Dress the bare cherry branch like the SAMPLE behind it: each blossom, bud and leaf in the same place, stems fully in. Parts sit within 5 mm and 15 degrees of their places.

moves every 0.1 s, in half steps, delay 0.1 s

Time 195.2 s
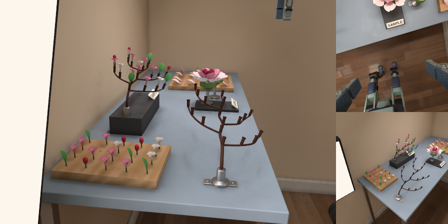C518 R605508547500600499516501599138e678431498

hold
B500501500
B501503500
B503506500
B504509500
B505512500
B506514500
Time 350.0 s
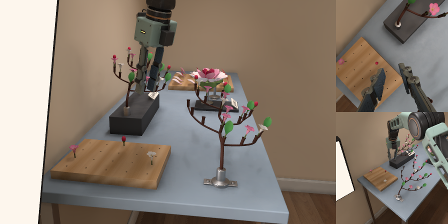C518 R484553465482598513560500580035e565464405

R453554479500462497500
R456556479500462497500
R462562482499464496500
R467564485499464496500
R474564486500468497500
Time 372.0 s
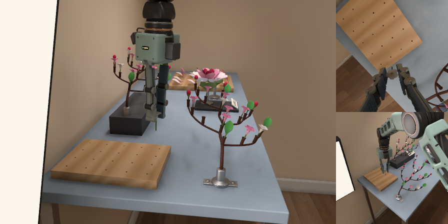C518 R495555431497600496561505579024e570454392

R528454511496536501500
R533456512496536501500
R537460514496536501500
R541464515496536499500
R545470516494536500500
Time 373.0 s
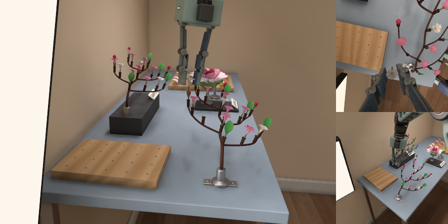C518 R517538439489599492597512521024e588440390

R543528519496536501500
R534538514496534501500
R523544508497530500500
R510548504499522501500
R503536503500512500500
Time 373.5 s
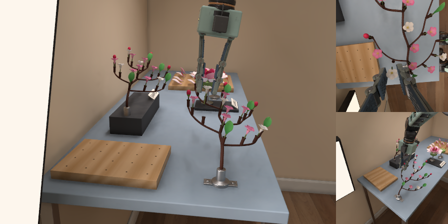C518 R526547443486599493599513490024e590439390

R501516501
hold
hold
R497506497
R493514496
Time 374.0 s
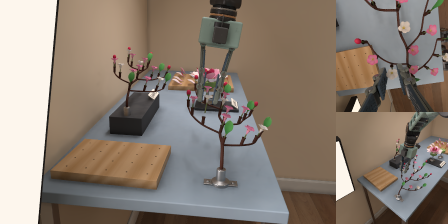C518 R527551443486599493598513486024e589440391

R493522496
R497524497
R499522499
R499520499
R500514500
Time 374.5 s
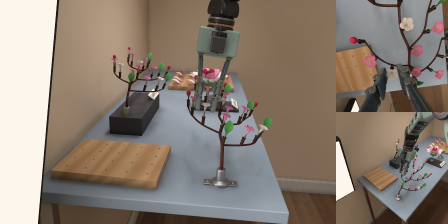C518 R526557442487599493598512487024e586441392

hold
hold
R500502500500500500510
hold
hold
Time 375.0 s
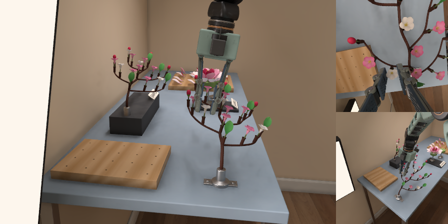C518 R526557442486599493598513486033e586442392

hold
R500490500
R501474501
R496456493
R486444478
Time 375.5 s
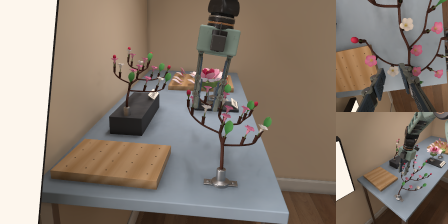C518 R525552442486599493598513486035e588440390

R471440461
R458442445
R454450435
R450458431
R454468438
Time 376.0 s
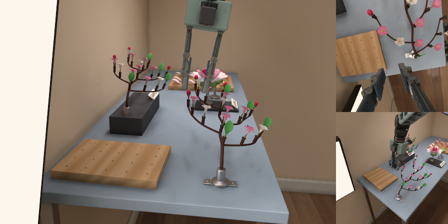C518 R514537427486599493598513487035e591437383

R464482451
R477492469
R490498487499500501500
R497500497
hold
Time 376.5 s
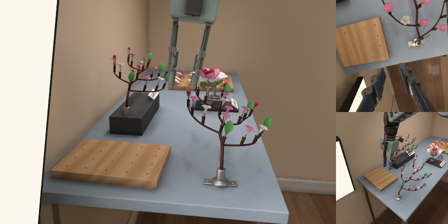C518 R509535419486599493598513486035e590438381

hold
hold
hold
hold
hold
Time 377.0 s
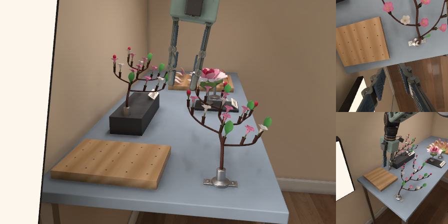C518 R509535419486599493598513486035e591438381

hold
hold
hold
hold
hold
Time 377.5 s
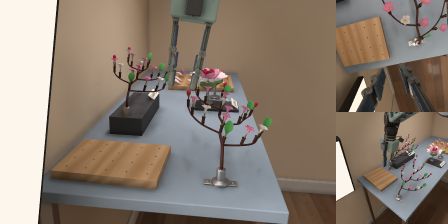C518 R509535419486599493598513486035e591438381

done
